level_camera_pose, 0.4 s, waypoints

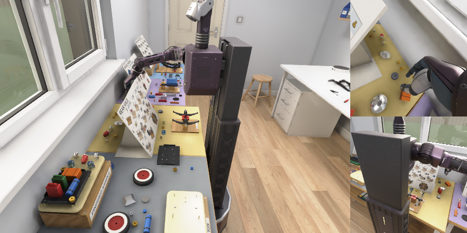R -282 579 1310, 13 99 -8, -90 8 -43, 11, tips 13 23 104, 13 56 105, 5 36 62, -8 34 55, -18 33 50. Base. Camera 734, 2 50 86, 100 -3 0
R430645578513599492410508457011t500500500i500500500m500500500r500500500l500500500 B500500500

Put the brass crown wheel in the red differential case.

R430662578513599492410508457011t501500501m500500499
